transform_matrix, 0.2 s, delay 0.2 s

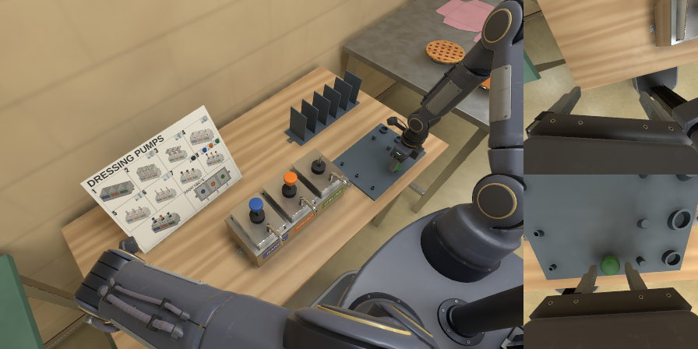R 335 -385 39, 0 0 -100, 0 -100 0, 51. L 359 447 303, 0 0 -100, -35 -94 0, 110. Base. Camera 157 346 906, 45 -32 -83, -64 -76 -5
right matrix: 1.000 0.003 0.000 0.335 0.003 -1.000 0.002 -0.385 0.000 -0.002 -1.000 0.039; gripper: 0.051
left matrix: 0.938 -0.347 0.001 0.359 -0.347 -0.938 -0.003 0.447 0.002 0.002 -1.000 0.303; gripper: 0.110
base: 0.000 0.000 0.000

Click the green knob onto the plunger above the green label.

right matrix: 1.000 0.003 0.000 0.335 0.003 -1.000 0.000 -0.385 0.000 0.000 -1.000 0.021
left matrix: 0.938 -0.347 0.002 0.359 -0.347 -0.938 -0.003 0.446 0.002 0.002 -1.000 0.303
base: 0.000 0.000 -0.001
